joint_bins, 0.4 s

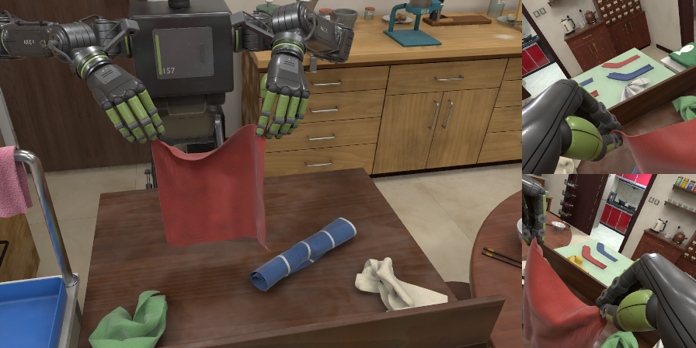R joints 109 37 -95 80 95 -37 31, 648 -85 1106, 24 44 -86, 87 29 39, 0, tips 13 44 124, 22 50 125, 4 50 126, -13 47 122, -27 49 110. L joints 99 28 -72 70 70 -62 43, 683 105 1107, 23 -32 -92, -96 6 -26, 0, tips 16 -37 125, 22 -51 126, 3 -46 125, -13 -47 121, -28 -49 109. Torso joints 334. Base. Camera 1412 -58 1496, -82 18 -54, 20 98 1

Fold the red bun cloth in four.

129 122 124 119 135 130 122 0 128 128 128 128 128 128 128 128 128 128 128 128 128 128 128 128 126 129 119 131 130 120 1 128 128 128 128 128 128 128 128 128 128 128 128 128 128 128 128 121 124 128
